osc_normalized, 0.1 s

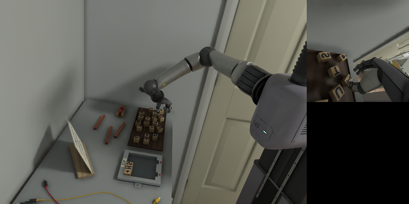R 260 -495 851, -5 -2 -100, -95 -30 5, 29, tips 13 19 105, 20 61 106, 6 60 105, -8 34 55. Base. Camera 681 500 1495, -30 -82 -48, -95 27 14

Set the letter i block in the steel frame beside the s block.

[0.003, 0.001, -0.025, 0.000, 0.000, 0.000, 0.28, 0.000, 0.000, 0.000, 0.000, 0.000, 0.000, 0.000, 0.000, 0.000, 0.000, 0.000, 0.000, 0.000, 0.000, 0.000]
